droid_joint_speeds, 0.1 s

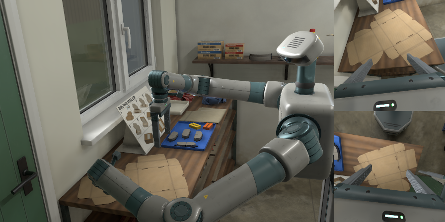R joints 92 10 -71 87 -89 109 -102, 602 23 234, 0 0 -100, 0 100 0, 128. L joints 65 46 -59 79 106 -75 116, 706 239 88, 9 -66 -74, -100 -6 -7, 128. Torso joints 644. Base. Camera 158 1219 821, 31 -89 -34, -95 -31 -6

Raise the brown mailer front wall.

[0.01, 0.00, 0.00, -0.01, 0.00, 0.00, 0.00, 0.00, 0.34, -0.08, -0.42, -0.08, 0.04, 0.16, 0.36, 0.00, -0.004, 0.000, 0.000, 0.00]
